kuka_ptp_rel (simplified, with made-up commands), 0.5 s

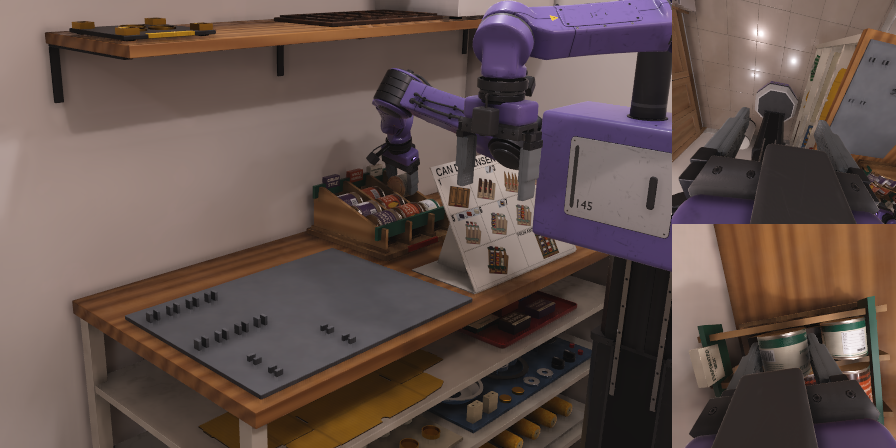R joints 138 69 -108 76 74 -52 55, -196 -769 1004, -36 -16 -92, -1 98 -17, 63. L joints 152 -8 38 68 21 -103 71, 489 -17 1288, 0 0 -100, 0 -100 0, 94. Torso joints 839. Base. Camera 1449 621 1599, -67 -67 -31, -71 70 1

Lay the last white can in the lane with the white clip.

R: PTP_REL {A1 -0.44, A2 3.20, A3 4.10, A4 -1.84, A5 -2.37, A6 4.62, A7 0.01}
R: GRIP(53.2)
